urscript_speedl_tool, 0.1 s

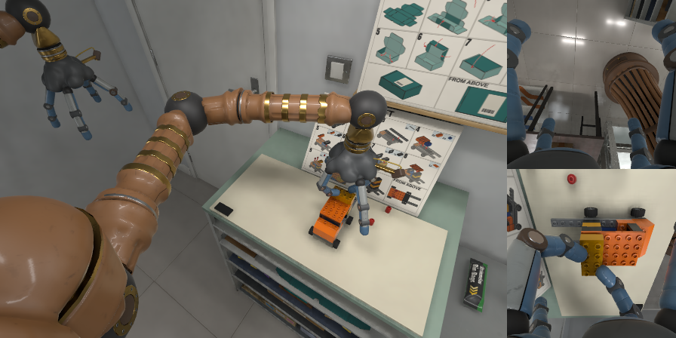R 212 608 474, -1 100 0, -99 -1 -15, 25, tips 0 -22 163, 132 0 168, 0 23 163, -132 0 169. L -550 413 689, 0 100 0, 96 0 29, 195, tips 0 110 179, 110 0 179, 0 -110 179, -110 0 179. Base. Camera 748, -6 71 70, 100 9 0

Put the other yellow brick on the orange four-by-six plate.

speedl(in_tool([-0.001, 0.000, 0.014, 0.00, 0.00, 0.00]), a=5) # right
rq_move(242) # right
set_thumb([0.000, 0.000, 0.000]) # right
set_index([0.000, 0.000, 0.000]) # right
set_middle([0.000, 0.000, 0.000]) # right
set_ring([0.000, 0.000, 0.000]) # right
speedl(in_tool([0.000, 0.000, 0.000, 0.00, 0.00, 0.00]), a=5) # left
rq_move(0) # left
set_thumb([0.000, 0.000, 0.000]) # left
set_index([0.000, 0.000, 0.000]) # left
set_middle([0.000, 0.000, 0.000]) # left
set_ring([0.000, 0.000, 0.000]) # left
set_base([0.000, 0.000, 0.00])
